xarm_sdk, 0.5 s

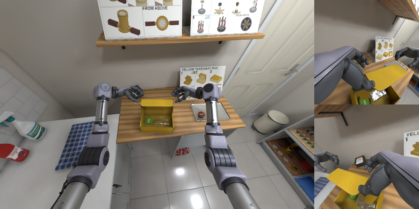R 713 -117 270, -16 79 -60, 98 20 0, 49, tips 15 15 124, 23 79 125, 5 79 126, -14 79 122, -35 80 110. L 716 121 270, -17 -78 -60, -98 21 0, 49, tips 15 -14 124, 23 -79 125, 5 -79 125, -14 -79 121, -35 -79 109. Base. Head 0 50. Camera 237 0 766, 64 0 -77, 0 -100 0
right.set_servo_cartesian([712.8, -117.1, 270.3, -179.9, -53.4, 101.7])
right.set_gripper_position(433)
right.move_thumb(14.7, 14.9, 124.1)
right.move_index(23.4, 78.6, 125.2)
right.move_middle(5.0, 79.0, 125.5)
right.move_ring(-13.6, 79.0, 121.6)
right.move_little(-34.9, 79.5, 109.7)
left.set_servo_cartesian([715.5, 121.2, 270.0, -179.7, -52.9, -102.4])
left.set_gripper_position(438)
left.move_thumb(14.7, -14.4, 124.3)
left.move_index(23.4, -79.1, 125.1)
left.move_middle(5.0, -78.6, 125.0)
left.move_ring(-13.7, -79.1, 121.5)
left.move_little(-34.8, -79.3, 109.3)
base.move(0.0, 0.0, 0.0)
head.move(0.1, 50.0)

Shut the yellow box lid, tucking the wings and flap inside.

right.set_servo_cartesian([713.7, -80.2, 273.2, -179.8, -53.2, 101.6])
right.set_gripper_position(436)
right.move_thumb(14.9, 15.4, 124.1)
right.move_index(23.0, 78.0, 125.2)
right.move_middle(5.0, 79.2, 125.5)
right.move_ring(-13.5, 79.9, 121.7)
right.move_little(-34.5, 79.8, 109.7)
left.set_servo_cartesian([715.6, 84.2, 272.9, -179.5, -52.9, -102.7])
left.set_gripper_position(437)
left.move_thumb(14.8, -14.2, 124.3)
left.move_index(23.3, -79.3, 125.1)
left.move_ring(-13.8, -79.3, 121.5)
left.move_little(-34.9, -79.0, 109.2)
base.move(-0.1, 0.0, 0.0)
